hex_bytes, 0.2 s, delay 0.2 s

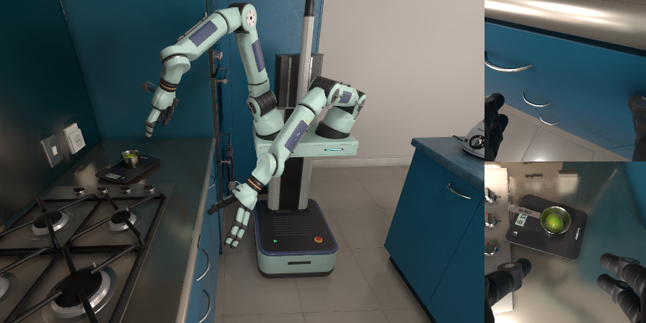R -346 332 950, -44 88 19, 19 -12 97, 89, tips 0 -57 177, 15 55 178, -15 55 178. L -86 622 704, -64 70 -33, -45 0 89, 152, tips 0 95 175, 15 -91 178, -15 -91 178. Camera 681, -1 46 89, 100 2 0

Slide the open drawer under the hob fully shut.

7F98048008018007FF6948008008008008008008008008008047FE80A8018007FF0008007E6813800800800800800800
